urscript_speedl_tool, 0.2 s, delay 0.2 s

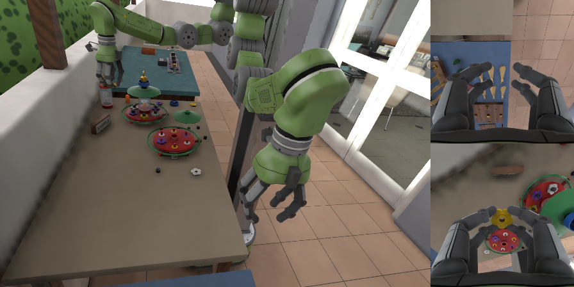R -371 366 922, 0 100 1, 22 0 98, 17, tips 19 -17 146, 18 16 145, -18 16 146, -18 -17 146. L 145 342 314, 0 100 0, 99 0 15, 36, tips 18 26 146, 18 -26 146, -18 -26 146, -18 26 146. Base. Camera 611, 7 54 84, 99 -13 0

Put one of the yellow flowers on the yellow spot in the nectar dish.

speedl(in_tool([-0.225, -0.061, 0.000, 0.00, -0.04, -0.07]), a=5) # right
rq_move(251) # right
set_thumb([0.000, 0.000, 0.000]) # right
set_index([0.000, 0.000, 0.000]) # right
set_middle([0.000, 0.000, 0.000]) # right
set_ring([0.000, 0.000, 0.000]) # right
speedl(in_tool([0.000, 0.000, 0.000, 0.00, 0.00, 0.00]), a=5) # left
rq_move(182) # left
set_thumb([0.000, 0.000, 0.000]) # left
set_index([0.000, 0.000, 0.000]) # left
set_middle([0.000, 0.000, 0.000]) # left
set_ring([0.000, 0.000, 0.000]) # left
set_base([0.000, 0.000, 0.00])
